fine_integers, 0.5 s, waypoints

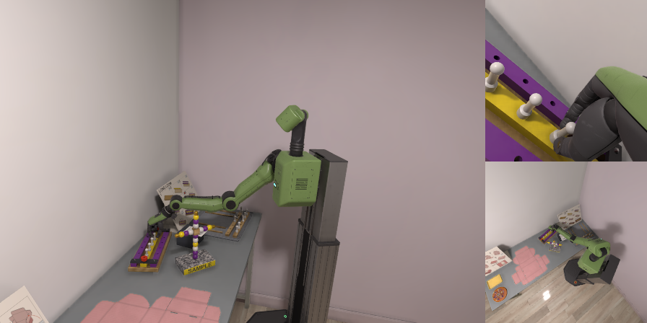R 714 -214 65, 4 -6 -100, 100 -6 4, 3, tips 14 34 124, 16 60 125, 7 45 62, -10 43 55. Base. Camera 567 1262 895, -20 -94 -26, -98 19 6
71412,-21383,6466,22349,21102,-156,322,1432,3436,12397,1581,6015,12493,653,4501,6249,-989,4276,5549,0,0,0

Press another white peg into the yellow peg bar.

71407,-21383,8661,22390,21040,-148,808,1426,3013,12398,1537,6242,12490,653,4395,6890,-989,4126,6055,-14,0,-3
